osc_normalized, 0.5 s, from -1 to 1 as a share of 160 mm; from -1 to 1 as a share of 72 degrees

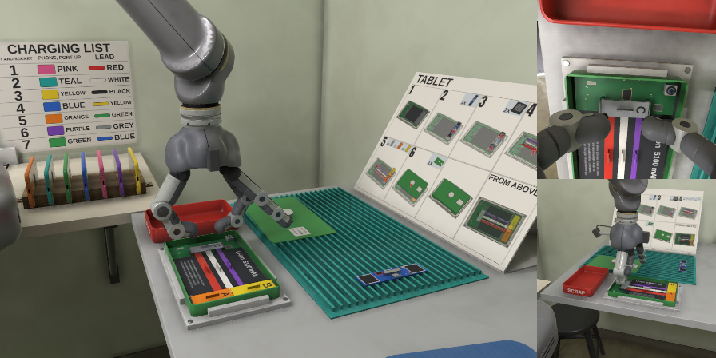R 416 -214 847, 0 0 -100, 99 -17 0, 27, tips 0 -27 158, 30 125 157, 0 24 160, -30 125 157. Camera 146 -830 1152, 51 81 -31, 85 -53 0

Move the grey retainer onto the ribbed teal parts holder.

[0.002, 0.002, -0.124, 0.000, 0.000, 0.000, 0.73, 0.000, 0.005, 0.002, 0.000, -0.010, 0.010, 0.000, -0.021, -0.003, 0.000, 0.000, 0.000]
